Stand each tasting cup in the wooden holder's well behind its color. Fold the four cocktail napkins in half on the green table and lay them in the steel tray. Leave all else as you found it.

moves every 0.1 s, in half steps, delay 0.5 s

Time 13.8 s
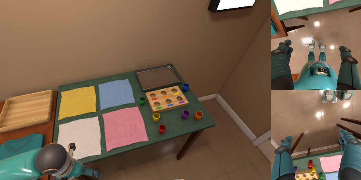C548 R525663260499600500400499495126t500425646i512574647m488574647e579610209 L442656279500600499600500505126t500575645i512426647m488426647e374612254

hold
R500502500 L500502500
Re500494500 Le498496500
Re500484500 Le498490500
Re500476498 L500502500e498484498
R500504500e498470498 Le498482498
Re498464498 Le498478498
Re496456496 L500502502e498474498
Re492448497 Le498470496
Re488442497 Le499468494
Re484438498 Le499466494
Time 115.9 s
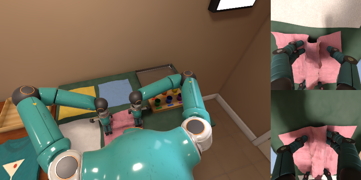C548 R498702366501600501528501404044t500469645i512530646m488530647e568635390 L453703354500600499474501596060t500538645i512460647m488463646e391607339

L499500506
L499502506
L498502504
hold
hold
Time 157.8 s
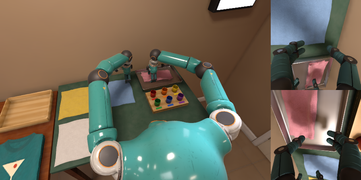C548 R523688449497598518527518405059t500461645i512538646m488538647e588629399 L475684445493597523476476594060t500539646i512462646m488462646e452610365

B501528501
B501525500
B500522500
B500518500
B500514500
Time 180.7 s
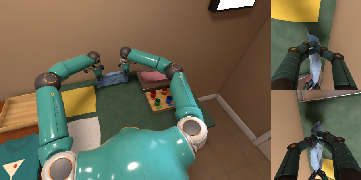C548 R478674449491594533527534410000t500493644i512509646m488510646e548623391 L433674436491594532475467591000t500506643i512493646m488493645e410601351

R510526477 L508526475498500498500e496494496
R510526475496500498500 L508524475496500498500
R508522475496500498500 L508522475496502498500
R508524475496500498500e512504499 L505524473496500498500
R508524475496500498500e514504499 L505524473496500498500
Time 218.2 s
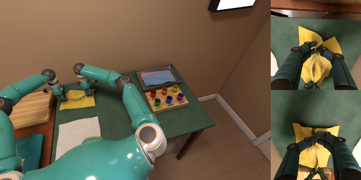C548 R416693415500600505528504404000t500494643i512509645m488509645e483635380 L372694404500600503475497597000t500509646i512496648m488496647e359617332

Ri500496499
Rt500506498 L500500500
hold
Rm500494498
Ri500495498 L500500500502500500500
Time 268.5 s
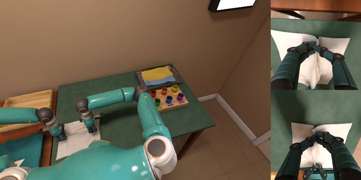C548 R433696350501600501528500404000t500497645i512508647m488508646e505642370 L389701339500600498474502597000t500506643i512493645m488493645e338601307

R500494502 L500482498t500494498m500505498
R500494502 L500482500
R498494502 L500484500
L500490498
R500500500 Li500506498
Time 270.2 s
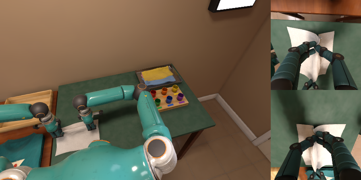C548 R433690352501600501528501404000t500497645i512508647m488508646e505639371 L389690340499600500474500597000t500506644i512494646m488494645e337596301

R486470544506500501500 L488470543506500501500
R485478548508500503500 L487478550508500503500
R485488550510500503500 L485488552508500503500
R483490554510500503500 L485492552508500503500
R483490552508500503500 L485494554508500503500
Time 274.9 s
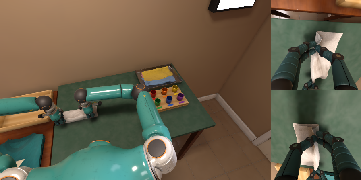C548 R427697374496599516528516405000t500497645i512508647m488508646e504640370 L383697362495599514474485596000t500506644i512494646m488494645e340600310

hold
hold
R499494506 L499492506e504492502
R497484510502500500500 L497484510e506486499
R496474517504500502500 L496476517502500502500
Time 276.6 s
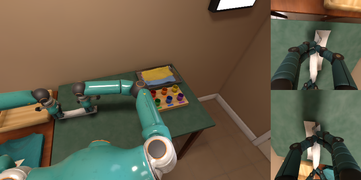C548 R424686381495598520528520406000t500497645i512508647m488508646e503634371 L381686370494598518475481595000t500506644i512494646m488494645e341596308

R497486512 L497486512502500500500
R499494506
hold
L500500500
hold
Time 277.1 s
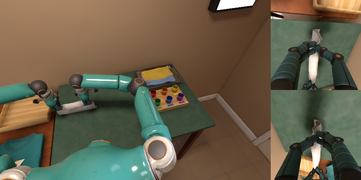C548 R422676388494597523527524407000t500497645i512508647m488508646e500628370 L379677378493597522475477594000t500506644i512494646m488494645e342594309

hold
hold
hold
R500506500 L498506502
R500512502 L498512504
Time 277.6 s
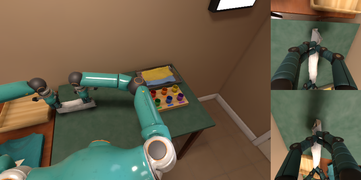C548 R422675390494597524527525407000t500497645i512508647m488508646e500627370 L378676379493597522475477594000t500506644i512494646m488494645e342594309

R498516502 L498514504e507500509
R500514500 L498514504
R503514494 L502512496
R505512485 L505512485
R506510479 L506510477
R508510477 L506510475
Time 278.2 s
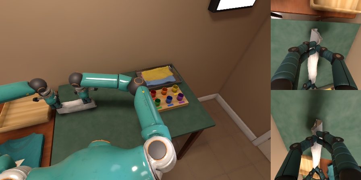C548 R422677390494597524527525407000t500497645i512508647m488508646e500628370 L378678380493597522475477594000t500506644i512494646m488494645e342594309

R508514477498500500500 L506512475
R510520475 L508518477498500500500
R510522475498500498500 L508522475
R508524475498500498500 L508524475496500498500
R506526477496500498500 L506526477
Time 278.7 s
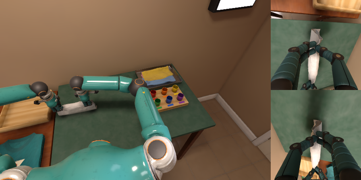C548 R423680386494597524528525407000t500497645i512508647m488508646e501630370 L379681377493597522475477594000t500506644i512494646m488494645e342595309

R506528479 L504528480
R506528481 L504528480498500500500
R506528481498500500500 L506528479
R506530481 L506528481498500498500e501504506
R506532483498500498500 L504530483
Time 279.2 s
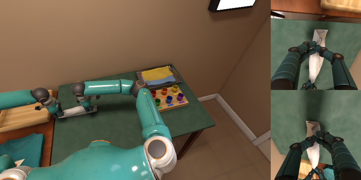C548 R425686379495597522528523407000t500497645i512508647m488508646e503634371 L381687369494598520475479594000t500506644i512494646m488494645e341596308

R505532485498500498500 L504530483498500500500
R505530485 L505530485498500500500
R503524488498500500500 L503524488
R503518492 L503518490498500498500
R502510496
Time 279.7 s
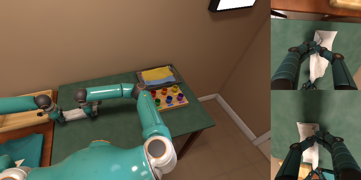C548 R427694374495598521528521406000t500497645i512508647m488508646e504639371 L382694364494598519475480595000t500506644i512494646m488494645e340598309

hold
hold
R499492506 L499492506
R495482513 L495484513502500502500
R492470523 L494472521
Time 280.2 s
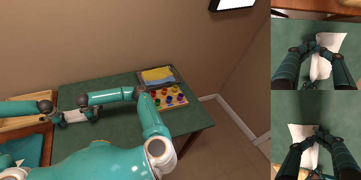C548 R427700371495598519528520406000t500497645i512508647m488508646e505642370 L383700361495598517474482595000t500506644i512494646m488494645e340601310

R491462529502500502500 L493462527
R491456533504500502500 L491456533502500500500
R489454533 L491454533504500502500
R489454533502500500500e490464501 L491454533e508480499
R489452535504500502500 L491454535e510480501
R492450539 L494452537502500500500e510482501
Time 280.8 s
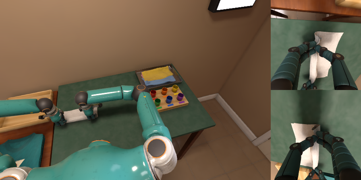C548 R426697374495598519528520406000t500497645i512508647m488508646e504641370 L382697364494598518475481595000t500506644i512494646m488494645e340600310

R492448541 L494448541
R492446543502500500500 L494446541502500502500
R492440543 L496442543
R496444545502500502500 L500446544
R501448548502500502500 L505450548502500500500
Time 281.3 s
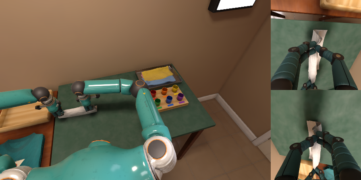C548 R424684383494597522528523407000t500497645i512508647m488508646e502632371 L380685373494598520475479594000t500506644i512494646m488494645e342595309

R513454555 L517456553
R528464560502500500500 L531466555
R542474562 L546478556
R550486561 L554488557
R554490559 L556492557
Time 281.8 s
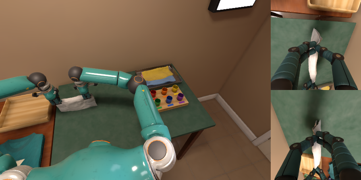C548 R422670395494597523527524407000t500497645i512508647m488508646e500624370 L379670384493597521475478594000t500506644i512494646m488494645e345592311

R554492559 L558492555e561502548
R554490559 L558492555
R554490559502502500500 L558492555
R554494559 L557496553
R554490561 L558492555
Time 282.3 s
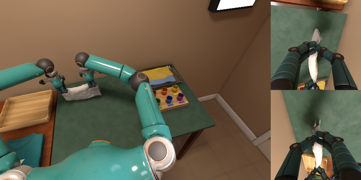C548 R431661410494597524527525407000t500497645i512508647m488508646e503620371 L388662399493597522475477594000t500506644i512494646m488494645e356591322

R552488559 L555492553
R550490555 L551494549
R543492548502500500500 L544494542
R536494539 L536496535
R525496526 L524498524
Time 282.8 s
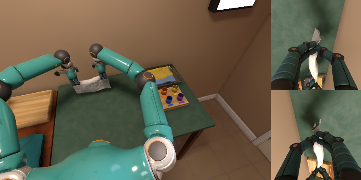C548 R446659426494597524527525407000t500497645i512508647m488508646e510619371 L404660413493597522475477594000t500506644i512494646m488494645e374594335

R514496517 L515498515
R505498508 L507498507
hold
hold
L500500500
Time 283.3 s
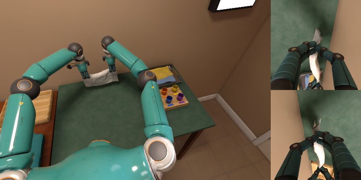C548 R459657439494597524527525407000t500497645i512508647m488508646e511617371 L417658426493597522475477594000t500506644i512494646m488494645e393601344

hold
hold
L500500500500502500500
hold
hold
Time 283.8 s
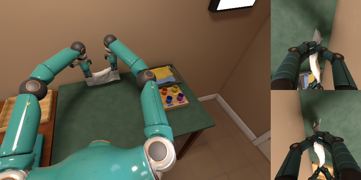C548 R460656441494597524527525407000t500497645i512508647m488508646e511617371 L419658427493597522475477594000t500506644i512494646m488494645e397603345

B500498500
B501495500
B501492500
B501489500
B502486500
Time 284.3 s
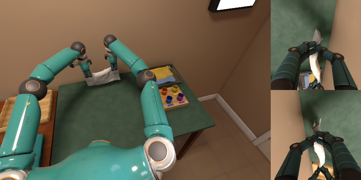C548 R460656441494597524527525407000t500497645i512508647m488508646e511617371 L419658428494597522476477594000t500506644i512494646m488494645e397603345

B503483500
R502500502 B503481500
B503478500
B503476500
B503473500
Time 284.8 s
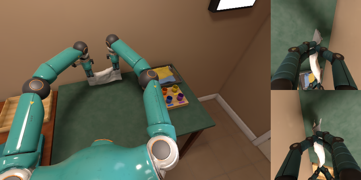C548 R464656443494597524527525407000t500497645i512508647m488508646e514617372 L423658429494597522476477594000t500506644i512494646m488494645e400603346

B504470500
B504468500
B504467500
B505466500
B505464500
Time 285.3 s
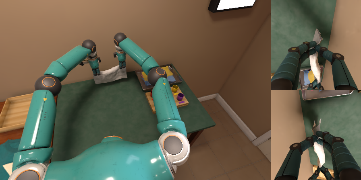C548 R476656447494597524527525407000t500497645i512508647m488508646e527617377 L435658433494597522476477594000t500506644i512494646m488494645e413603350

B505463500
B505462500
B505460500
B505460500
B505460500
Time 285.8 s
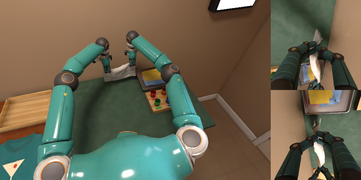C548 R492656452494597524527525407000t500497645i512508647m488508646e540617381 L451658438494597522476477594000t500506644i512494646m488494645e427603355

B506460500
B506461500
B505461500
B505462500
B505462500
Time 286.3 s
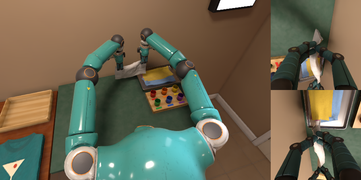C548 R514656460494597524527525407000t500497645i512508647m488508646e564617389 L473658446494597522476477594000t500506644i512494646m488494645e451603363

B505463500
B504465500
B504467500
B504469500
B504470500
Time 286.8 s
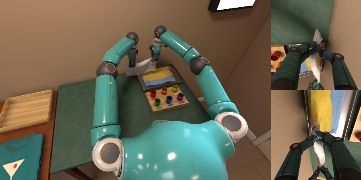C548 R532656466494597524527525407000t500497645i512508647m488508646e581617395 L491658452493597522476477594000t500506644i512494646m488494645e467603369

B504472500
B504475500
B503478500
B502480500
B502483500
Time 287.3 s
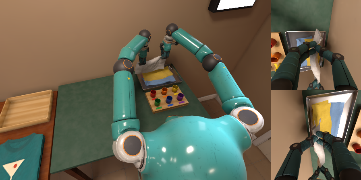C548 R550656472494597524527525407000t500497645i512508647m488508646e598617401 L508658458493597522476477594000t500506644i512494646m488494645e484603375

B502486500
B502489500
B501492500
B501495500
hold
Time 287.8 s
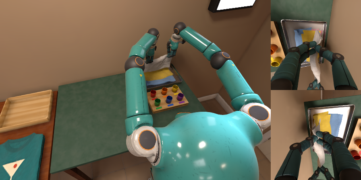C548 R562656476494597524527525407000t500497645i512508647m488508646e612617406 L521658462493597522476477594000t500506644i512494646m488494645e499603380

hold
L498500500
hold
hold
hold
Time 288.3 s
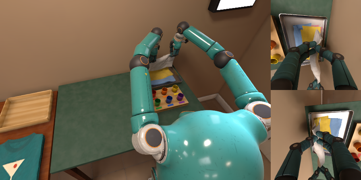C548 R566656478494597524527525407000t500497645i512508647m488508646e616617407 L525658464493597522476477594000t500506644i512494646m488494645e502603381

hold
hold
hold
hold
hold
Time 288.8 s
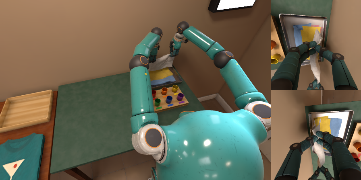C548 R566656478494597524527525407000t500497645i512508647m488508646e616617407 L525658464494597522476477594000t500506644i512494646m488494645e502603381

R496510502 L498508498
R493520507 L495518494
R491528509500498500500 L493526493500498500500
R489530509 L493528493
R492528505500498500500 L495528494
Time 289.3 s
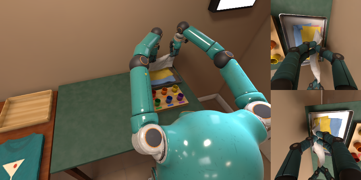C548 R566656478494597524527525407000t500497645i512508647m488508646e616617407 L525658464494597522476477594000t500506644i512494646m488494645e502603381

R496526498 L497524494
R499522492 L500522496
R503518490 L502522496
R505516487 L502520498500498500500
R505518487 L500518500
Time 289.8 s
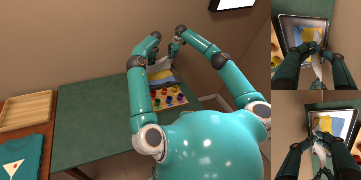C548 R564662480494597524528525407000t500497645i512508647m488508646e613619407 L523664462493597522475477594000t500506644i512494646m488494645e499603381

R503516492 L500516500
R502514496 L500512500
R502508498 L500506500
hold
R500500500
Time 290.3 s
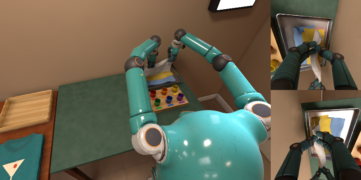C548 R564668477494597524528525407000t500497645i512508647m488508646e617623408 L523669462493597522474477594000t500506644i512494646m488494645e496605381

L500500500
hold
hold
hold
hold
R501504494 L500508500
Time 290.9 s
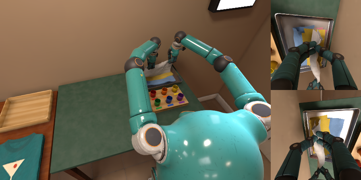C548 R565670476494597524528525407000t500497645i512508647m488508646e620625408 L523671462493597522474477594000t500506644i512494646m488494645e496606381

R505510487 L500516498
R507516485 L502520498
R506518483 L502518496
R505518485 L503516490
R503518488498500500500 L503512486
R505518485 L504508482
R506516481 L506510477
R506516479 L508512477
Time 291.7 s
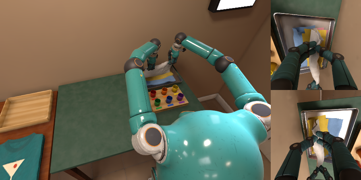C548 R565672474494597524528525407000t500497645i512508647m488508646e623626409 L523674461493597522474477594000t500506644i512494646m488494645e496607381

R506516479 L508516477498500500500
R508518479 L506520477
R508520475498500498500 L506522477496500498500
R508522475496500498500 L506522477
R510524475 L506524479498500498500
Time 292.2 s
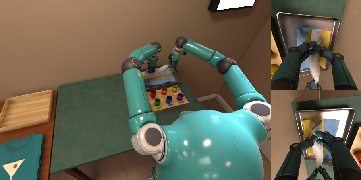C548 R566677470494597524528525407000t500497645i512508647m488508646e628630409 L524678457493597522474477594000t500506644i512494646m488494645e493606380

R510528477496500500500e522508498 L506526479
R508528479 L506526481498502500500
R506528479498500498500 L504526483496502498500
R504530480496500498500 L504528483496500498500
R506532483496500498500 L505530485496498498500
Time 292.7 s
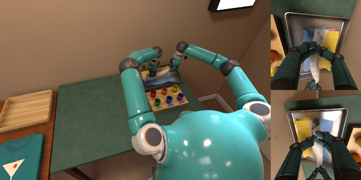C548 R568682464494597523528523407000t500497645i512508647m488508646e633633408 L526683451494598520474479594000t500506644i512494646m488494645e490605380

R507532485496500498500 L505528487496500498500
R505526487496500498500 L503522490
R501518492 L501514492498500500500
R502510496498500500500 L500508496
R502504498
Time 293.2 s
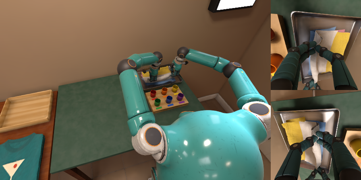C548 R570689458495598520528521406000t500497645i512508647m488508646e638636407 L527690446495598518474481595000t500506644i512494646m488494645e488607380

R500500500
hold
hold
R502496496498500498500 L502500498
R503494490 L502500496
